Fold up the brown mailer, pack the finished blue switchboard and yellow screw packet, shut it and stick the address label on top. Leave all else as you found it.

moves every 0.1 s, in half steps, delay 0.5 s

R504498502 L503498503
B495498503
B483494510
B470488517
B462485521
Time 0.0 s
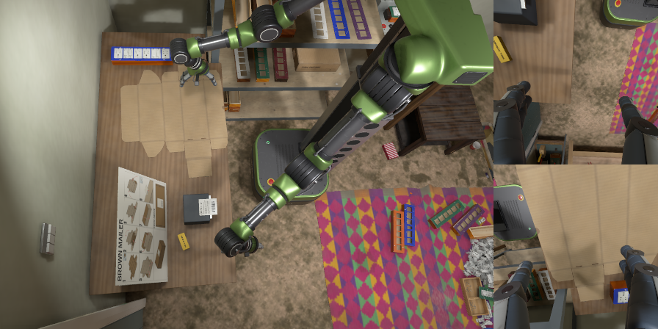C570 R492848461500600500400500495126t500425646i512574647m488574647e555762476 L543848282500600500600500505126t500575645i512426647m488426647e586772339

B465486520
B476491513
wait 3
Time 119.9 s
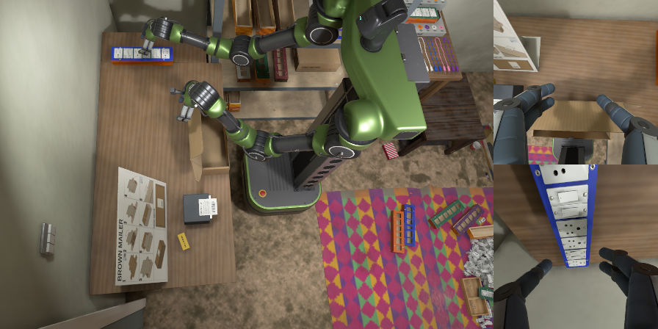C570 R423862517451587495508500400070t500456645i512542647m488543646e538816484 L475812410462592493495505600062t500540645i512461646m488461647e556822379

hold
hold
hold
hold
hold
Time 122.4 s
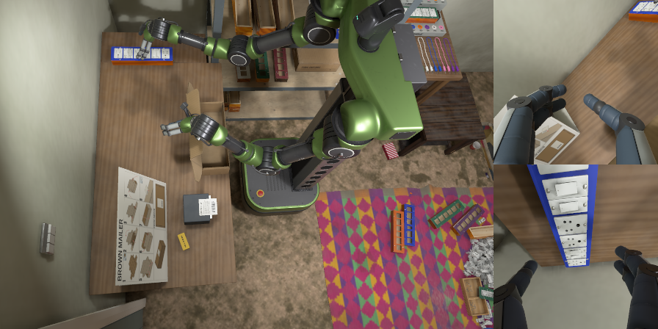C570 R422863515450587496508500400116t500433645i512566647m488565647e537816484 L466822391419556516553561559024t500520643i512479645m488479645e570833365

R502502496 L517514451469564540500
L521512452471564542500
R503502497 L527510453471564542500
R503502497 L530510453469564543500
R503502497 L534508451469564543500
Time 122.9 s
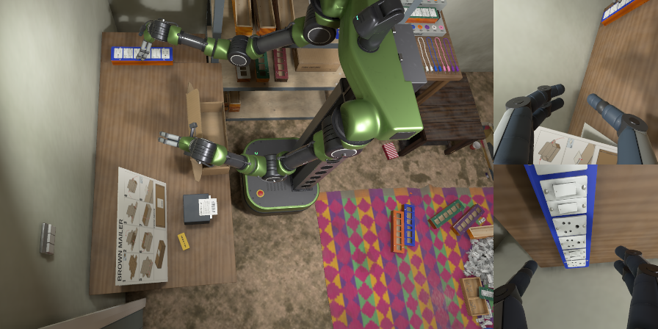C570 R422864515450587496508500400116t500433645i512566647m488565647e537816483 L465825382419539544550585518033t500526645i512475646m488475646e574835359

R502502496 L535510450469562543500
L538510450469562543500
R502502496 L541510450468562544500
L541512450468562544500
R503502497 L542514449468562544500
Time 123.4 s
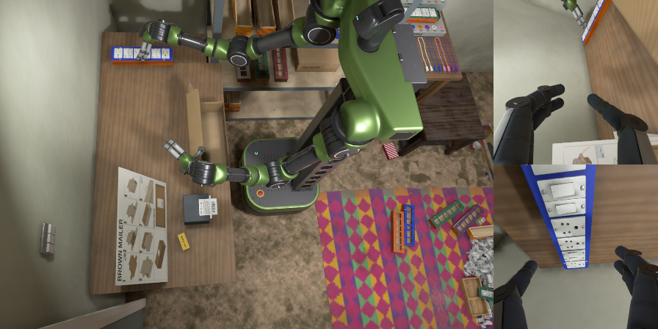C570 R422865514450587496508500400116t500433645i512566647m488565647e537816483 L470828373436529571522596481033t500526645i512475646m488475646e576836353

R503502497 L544518450466562543500
R503502497500498500500 L544520450466562543500
R501502499 L542524452466562543500
R501502499 L541528453468562544500
R501502499 L539532454468562544500
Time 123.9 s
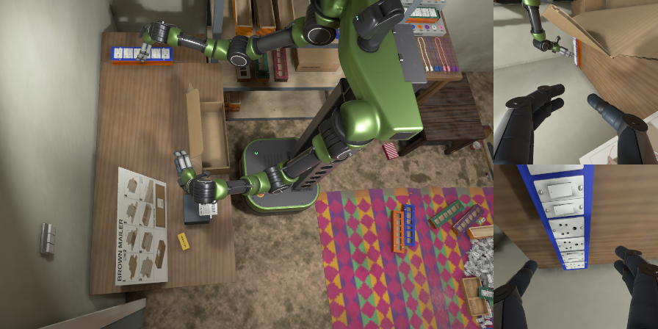C570 R422866514450587496508500400116t500433645i512566647m488565647e537816483 L478830363462531587479589460033t500526645i512475646m488475646e576835348

L539536454469562543500
R503500497 L538540459469562543500
R503502497 L536542463472560540500
L526532475478544529500
L515518486
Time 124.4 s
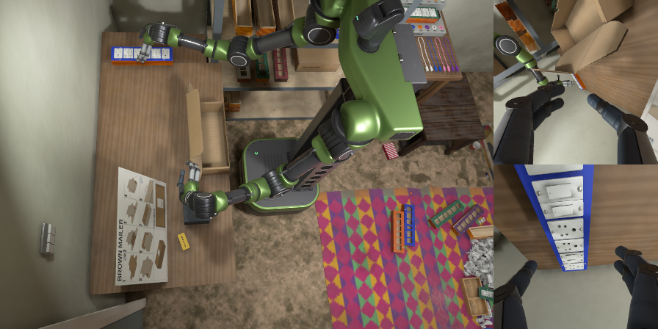C570 R422867513450587495509500400116t500433645i512566647m488565647e537816483 L487836353490544589437566460033t500526645i512475646m488475646e576834344

hold
hold
hold
hold
hold
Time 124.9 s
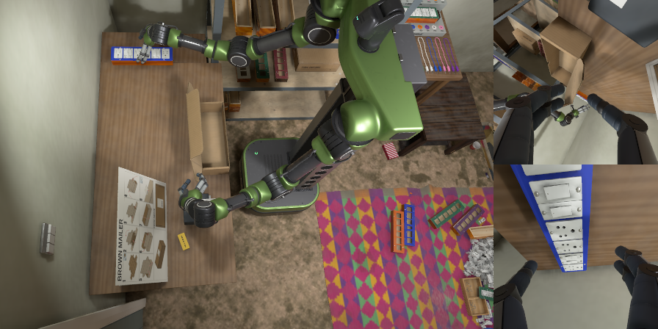C570 R422867513450587495509500400116t500433645i512566647m488565647e537816483 L494843346508559580412542478033t500526645i512475646m488475646e576834342

hold
R501496501 L503496503
hold
hold
R501496501
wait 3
R504526502t500505500i500496500m500495500
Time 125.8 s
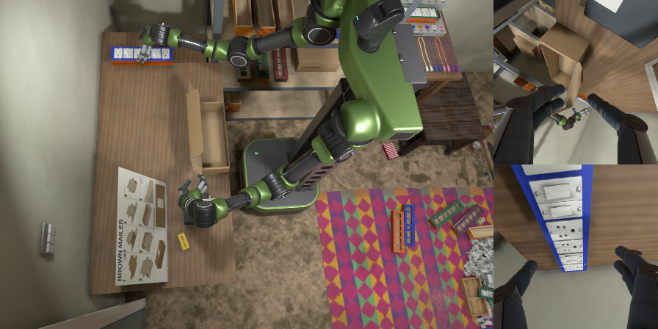C570 R422867513450587495509500400116t500433645i512566647m488565647e537816483 L494843346509560580412541479033t500526645i512475646m488475646e576834342

R504550502
R504566502t500505500i500496500
R503562500t500505500i500496500m500496500
R503550500t500505500i500496500m500495500
R504536499t500505500i500496500
Rt500505500i500496500m500495500
Rt500501500i500496500m500495500
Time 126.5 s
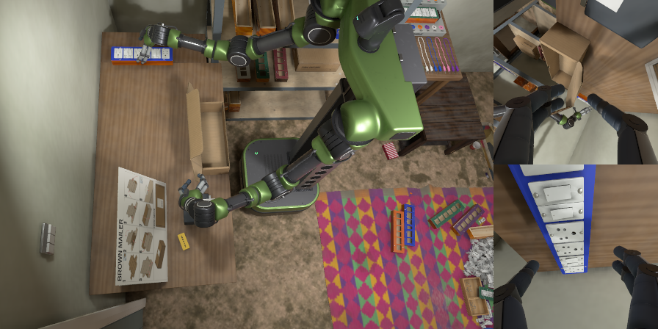C570 R422872513450587495509500400107t500437646i512562647m488561647e536815483 L494843346509560580412542479033t500526645i512475646m488475646e576834342

Rt500499500i500496500m500495500
Ri500495500m500495500
R503498500i500495500m500495500
Ri500495500m500495500
Ri500495500m500495500
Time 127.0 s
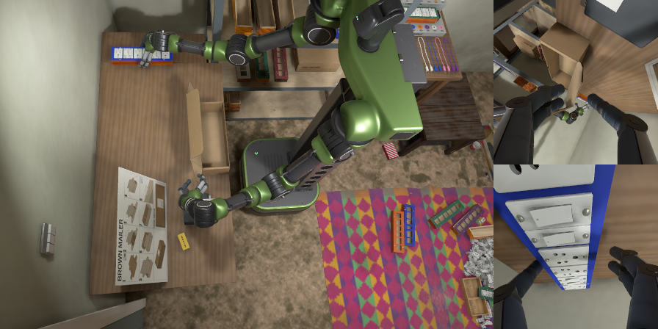C570 R422881513450587495509500400095t500443645i512556647m488555647e535814483 L494843346509560580412542479033t500526645i512475646m488475646e576834342

Ri500495500m500495500
Ri500495500m500495500
Ri500495500m500495500
Ri500495500m500495500
Ri500495500m500495500
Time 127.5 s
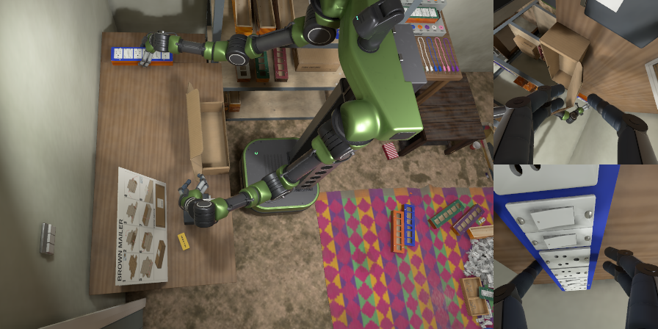C570 R422881513450587495509500400089t500442645i512549647m488547647e535814483 L494843346509560580412542479033t500526645i512475646m488475646e576834342

Ri500495500m500495500
Ri500495500m500495500
R503498500500502500500i500495500m500495500
Ri500495500m500499500
Ri500495500
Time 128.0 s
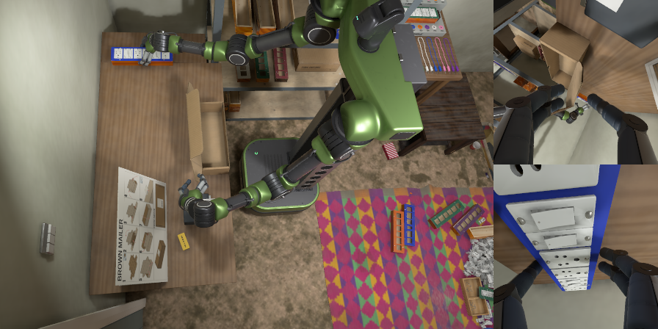C570 R422881513450587495509500400081t500442645i512542647m488540647e535814483 L494843346509560580412542479033t500526645i512475646m488475646e576834342

Ri500495500m500501500
Rt500505501m500496500
Rt500516501i500490498m500489498
Rt500526499i500483496m500482496
Rt500527499i500481495m500482496
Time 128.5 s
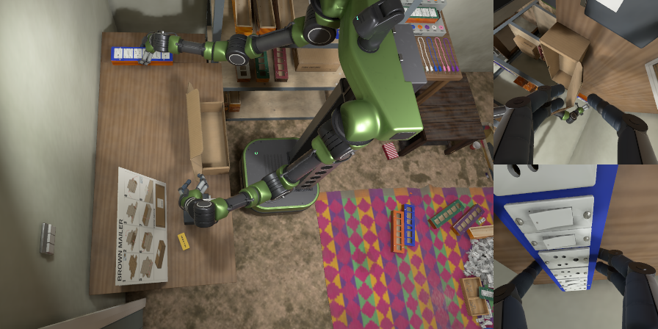C570 R422881513450587496508500400076t500442645i512535647m488536647e535814483 L494843346509560580412542479033t500526645i512475646m488475646e576834342

Rt500527498i500479495m500480495
R503478500
R501450499
R512416483501496499500
R527392455502492490500
R546378432500488486500
R553372417498482483500
